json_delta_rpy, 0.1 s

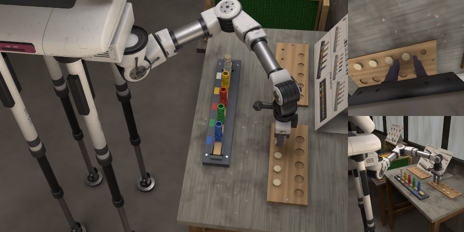R 751 -128 932, 0 0 -100, -2 100 0, 36. Base. Camera 683 -1177 2352, -16 60 -78, 98 18 -7

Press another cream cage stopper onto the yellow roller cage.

{}
